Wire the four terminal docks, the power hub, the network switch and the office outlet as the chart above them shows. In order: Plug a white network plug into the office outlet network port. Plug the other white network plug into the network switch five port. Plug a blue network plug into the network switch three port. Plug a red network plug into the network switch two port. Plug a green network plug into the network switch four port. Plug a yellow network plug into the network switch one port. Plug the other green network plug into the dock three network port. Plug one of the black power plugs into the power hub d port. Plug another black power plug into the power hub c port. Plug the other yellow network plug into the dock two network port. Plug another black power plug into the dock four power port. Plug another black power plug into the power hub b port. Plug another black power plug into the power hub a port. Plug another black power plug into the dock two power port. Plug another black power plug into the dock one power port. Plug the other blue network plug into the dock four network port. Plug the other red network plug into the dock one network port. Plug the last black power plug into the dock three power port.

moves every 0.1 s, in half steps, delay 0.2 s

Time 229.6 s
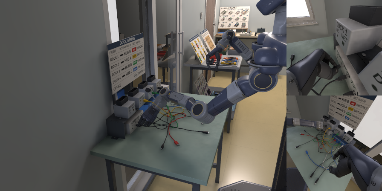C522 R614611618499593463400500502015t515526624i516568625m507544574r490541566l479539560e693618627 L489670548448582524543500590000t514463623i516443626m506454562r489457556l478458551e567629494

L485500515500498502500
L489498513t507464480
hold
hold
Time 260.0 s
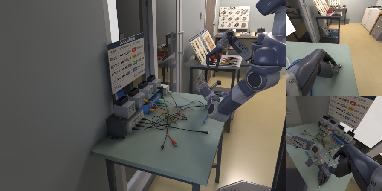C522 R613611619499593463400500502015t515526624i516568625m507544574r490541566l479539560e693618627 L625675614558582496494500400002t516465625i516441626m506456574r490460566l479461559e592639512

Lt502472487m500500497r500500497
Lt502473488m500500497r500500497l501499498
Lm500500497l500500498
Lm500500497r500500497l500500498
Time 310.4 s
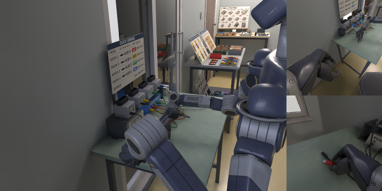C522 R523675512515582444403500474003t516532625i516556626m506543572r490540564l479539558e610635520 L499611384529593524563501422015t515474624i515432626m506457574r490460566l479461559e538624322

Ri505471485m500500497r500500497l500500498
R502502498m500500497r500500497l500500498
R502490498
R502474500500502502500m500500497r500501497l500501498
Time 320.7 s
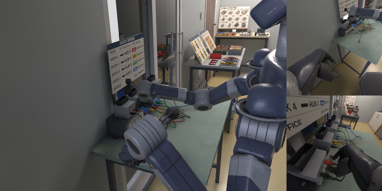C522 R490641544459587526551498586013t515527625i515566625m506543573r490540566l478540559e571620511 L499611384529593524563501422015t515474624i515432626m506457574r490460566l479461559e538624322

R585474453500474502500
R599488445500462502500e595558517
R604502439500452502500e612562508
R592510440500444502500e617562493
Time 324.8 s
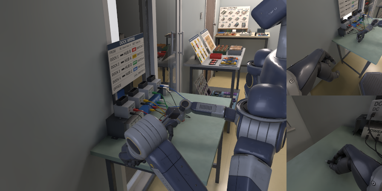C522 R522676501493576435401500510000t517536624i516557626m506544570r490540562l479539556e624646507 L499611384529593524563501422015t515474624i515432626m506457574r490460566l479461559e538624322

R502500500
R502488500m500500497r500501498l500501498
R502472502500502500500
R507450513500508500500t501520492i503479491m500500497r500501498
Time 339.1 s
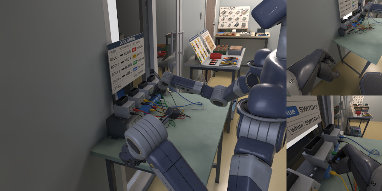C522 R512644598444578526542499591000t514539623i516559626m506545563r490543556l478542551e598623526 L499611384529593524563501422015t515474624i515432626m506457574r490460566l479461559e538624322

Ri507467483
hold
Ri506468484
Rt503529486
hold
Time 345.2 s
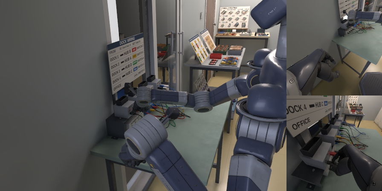C522 R483644536450582528549500587000t515536623i516558624m507544573r490540565l479540558e570621508 L499611384529593524563501422015t515474624i515432626m506457574r490460566l479461559e538624322

Rt500498500
Rt500505500i500495500
Rt500507500i500494500
Ri501493500
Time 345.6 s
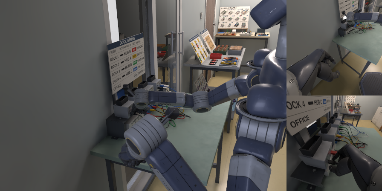C522 R482645536451582529551500586009t515530625i515564626m507544574r490540566l479539560e568621507 L499611384529593524563501422015t515474624i515432626m506457574r490460566l479461559e538624322

Rt500505500i501493500
Rt500506498i501493498r500500499l500500499
Rt502517494i503483493m500500498r500500497l500500497
Rt503526488i505474487m500500497l501500497
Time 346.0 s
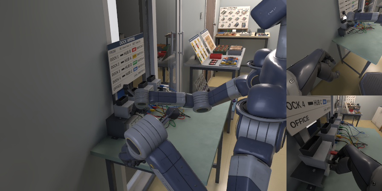C522 R482645536451582529551500586002t515535625i516558627m507544574r490540566l479539560e568621507 L499611384529593524563501422015t515474624i515432626m506457574r490460566l479461559e538624322

Rt503528487i505473486m500500497r500500497
Rt503529487i505472486m500500497r500500497l501501497
Rm500500497
Rm500500497r500500497l500500498
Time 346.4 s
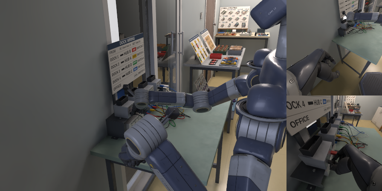C522 R482645536451582529551500586000t515536624i516557626m507544571r490540563l479539557e568621507 L499611384529593524563501422015t515474624i515432626m506457574r490460566l479461559e538624322

Rm500500497r500501497l500500498
hold
Rt504528487m500500497r500501497l500501498
hold
Rm500500497r500501498l500501498
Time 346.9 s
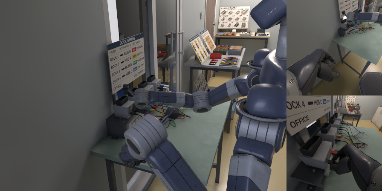C522 R482645536451582529551500586000t515536624i516557626m507544567r490541559l479540553e568621507 L499611384529593524563501422015t515474624i515432626m506457574r490460566l479461559e538624322

hold
Rt504533484i506467482m500501498r500501499l500501499
R499498494t506539479i508461476r499502499
R497496490500502500500t506540477i508460474
R493496491i509460474
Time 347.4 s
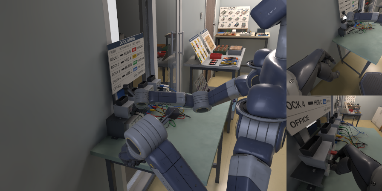C522 R482645536451582529551500586000t515536624i516557626m507545563r490542556l478541551e568621507 L499611384529593524563501422015t515474624i515432626m506457574r490460566l479461559e538624322

R486498497500500502500i509459474
R482498500500500502500
R478496502500500502500t506535480i510456472
R480498502t507533482i510454471
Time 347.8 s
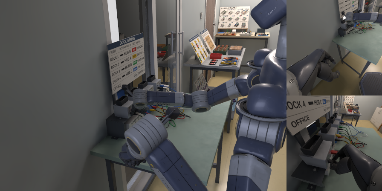C522 R481645535452582530553500585000t515540623i515560626m507545563r489543556l478542551e567620506 L499611384529593524563501422015t515474624i515432626m506457574r490460566l479461559e538624322

Rt509531483i511452470
Rt508533481i510453473
hold
Rt508531482i510454474
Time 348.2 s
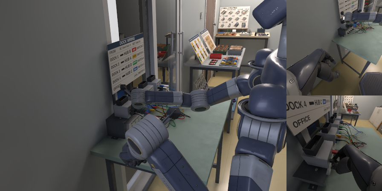C522 R479645535453583531554500584000t512544621i515563627m507545563r489543556l478542551e565618504 L499611384529593524563501422015t515474624i515432626m506457574r490460566l479461559e538624322

R494498503502498502500t508528485i509456477
R502498504t508525486i509457478
R506500505t508525487i509458479
R510500503t507525487i508460480
R508498503t507525487i508461481
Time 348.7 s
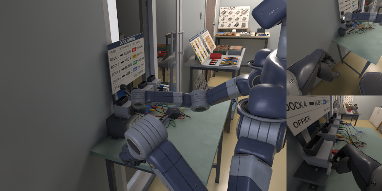C522 R480645535452582531554500584000t512544622i515563627m507545562r489543556l478542551e565619505 L499611384529593524563501422015t515474624i515432626m506457574r490460566l479461559e538624322

R506498503t505525487i507463482
Ri507464483
Rt505526487
Ri506466483
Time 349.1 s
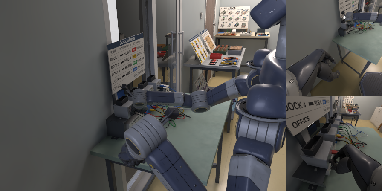C522 R480645535452582531553500585000t513541622i515561627m507545562r489543556l478542551e566620506 L499611384529593524563501422015t515474624i515432626m506457574r490460566l479461559e538624322

hold
hold
R506498501
hold
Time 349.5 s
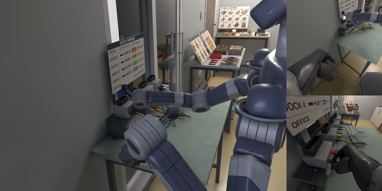C522 R480645536452582531553500585000t513541623i516561627m507545562r489543556l478542551e566620506 L499611384529593524563501422015t515474624i515432626m506457574r490460566l479461559e538624322

hold
Rt504520491i504474489
R504498500t501507498i501491498
Rt500499500i500501500
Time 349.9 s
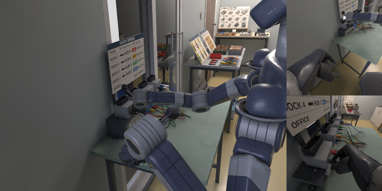C522 R481645536452582531553500585000t513541623i516561627m507545562r489543556l478542551e567620506 L499611384529593524563501422015t515474624i515432626m506457574r490460566l479461559e538624322

Rt500498500i500502500
Rt500497500i500503500
Rt500497500i500504500
Rt501487501i500509499m500499505r500498504l501498504
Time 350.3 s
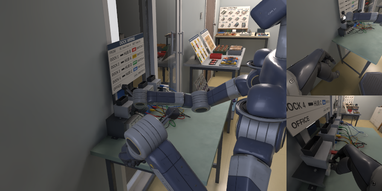C522 R481645536452582531553499585001t513538623i516563627m507545562r489543556l478542551e567620506 L499611384529593524563501422015t515474624i515432626m506457574r490460566l479461559e538624322

Rt502483501i500512499m500499504r500499503l500499503
Ri499509499m500499508r500498506l501498505
Rt501492500i499504499m500499507l500500503
Rr500500504l500500503
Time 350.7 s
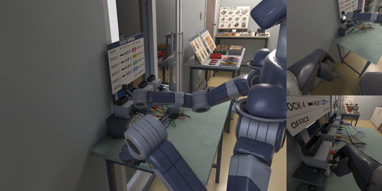C522 R481645536452582531553499585016t514527624i516571626m507544566r490542559l478540554e567620506 L499611384529593524563501422015t515474624i515432626m506457574r490460566l479461559e538624322

Rm499500503r500500502l500500502
Rr500500502
Rm500500501r500500502l501500501
R502498502r500500502l501500501
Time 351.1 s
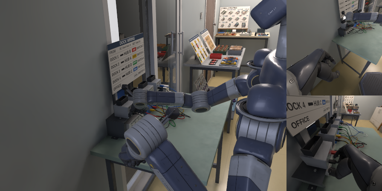C522 R481645536452582531553499585025t515519624i515575625m506543573r490541564l478540558e567620506 L499611384529593524563501422015t515474624i515432626m506457574r490460566l479461559e538624322

hold
R504498500r500499501l500499501
R508490497
R517478493
R527466488e511498515
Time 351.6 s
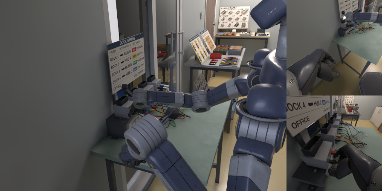C522 R481644536452582531553499585025t515519624i515575625m506543574r490540566l478539559e567620506 L499611384529593524563501422015t515474624i515432626m506457574r490460566l479461559e538624322

R539458486500498500500
R560452483498484500500
R576452481496468498500
R582460485498456496500e578530543
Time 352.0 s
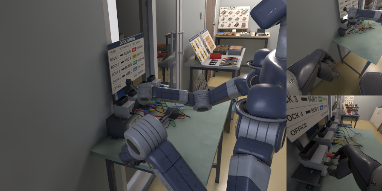C522 R487637533451582530551500586026t515519624i515575625m506543574r490540566l478539559e569621509 L499611384529593524563501422015t515474624i515432626m506457574r490460566l479461559e538624322

R577470491499448494500e589528542
R575476493499442492500e591528532
R571478492499442494500e592526524
R571478494499442494500e589520518
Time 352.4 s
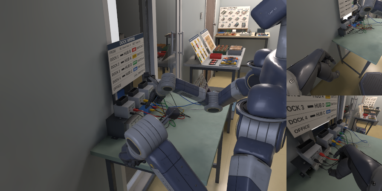C522 R504629529447584510518500598026t515519624i515575625m506543574r490540566l478539559e586627518 L499611384529593524563501422015t515474624i515432626m506457574r490460566l479461559e538624322

R571478494501442494500e585516512
R569476492503442494500e580512505
R569476492503442494500e572506503
R569478494501442494500e566502502
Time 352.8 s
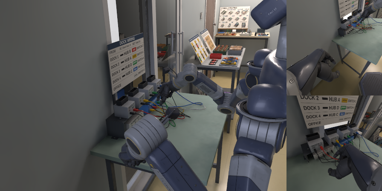C522 R520624526452587488475500597026t515519624i515576625m506543574r490540566l478539559e606632522 L499611384529593524563501422015t515474624i515432626m506457574r490460566l479461559e538624322

R569480492503442494500e560498503
R567478492505442494500
R567478492503442494500
R567478492502442496500
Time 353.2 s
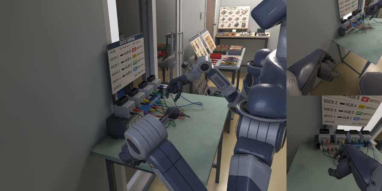C522 R535620524465589471436499577026t515519624i515576625m506543574r490540566l478539559e621633522 L499611384529593524563501422015t515474624i515432626m506457574r490460566l479461559e538624322

R567478490504442496500
R569478490506442497500e539472516
R567478490504444496500e556454521
R561480489504450496500e560448522
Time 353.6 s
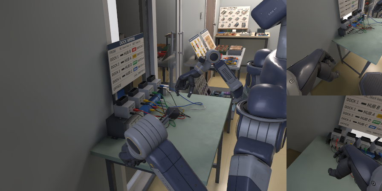C522 R550615521482591463409499542026t515519624i515576625m506543574r490540566l478539559e630631523 L499611384529593524563501422015t515474624i515432626m506457574r490460566l479461559e538624322

R551484491504456498500e551452519
R535488493502468498500e535464513
R522492498500482498500e519474508
R510496499500492500500e508490503
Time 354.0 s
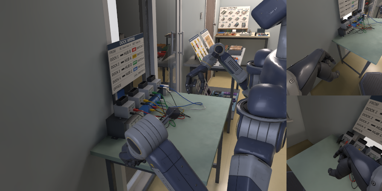C522 R563611519497593463400499507026t515519624i515576625m506543574r490540566l478539559e642621527 L499611384529593524563501422015t515474624i515432626m506457574r490460566l479461559e538624322

R504500498
hold
hold
hold
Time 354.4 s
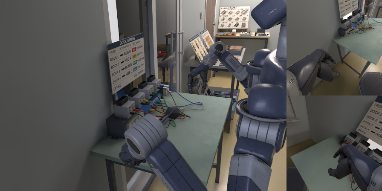C522 R565611519499593463400500502026t515519624i515576625m506543574r490540566l478539559e645618528 L499611384529593524563501422015t515474624i515432626m506457574r490460566l479461559e538624322

hold
R500500498
R498500498
hold
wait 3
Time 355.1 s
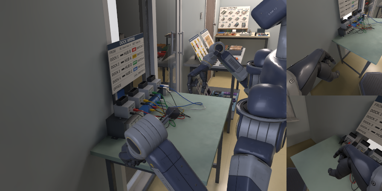C522 R564611519499593463400500502026t515519624i515576625m506543574r490540566l478539559e644618528 L499611384529593524563501422015t515474624i515432626m506457574r490460566l479461559e538624322

hold
hold
hold
hold
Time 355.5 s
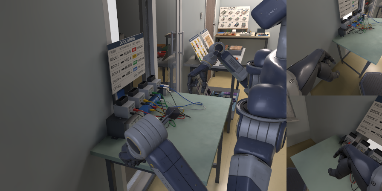C522 R564611519499593463400500502026t515519624i515576625m506543574r490540566l478539559e644618528 L499611384529593524563501422015t515474624i515432626m506457574r490460566l479461559e538624322

hold
hold
hold
hold
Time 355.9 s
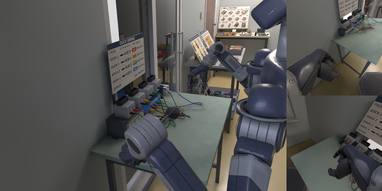C522 R564611519499593463400500502026t515519624i515576625m506543574r490540566l478539559e644618528 L499611384529593524563501422015t515474624i515432626m506457574r490460566l479461559e538624322

done
